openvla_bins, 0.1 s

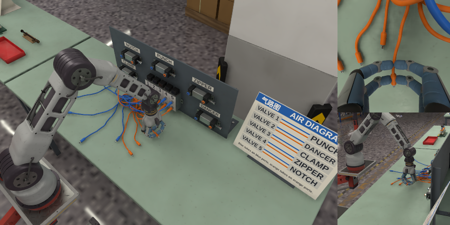R -72 105 1324, 7 72 69, 78 -47 41, 0, tips 19 -7 129, 18 8 129, -18 11 131, -18 -12 131. Base. Camera 1089, -2 -67 -74

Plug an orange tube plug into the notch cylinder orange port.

129 129 126 128 128 128 0 128 128 128 128 128 128 128 128 128 128 128 128 128 128 128
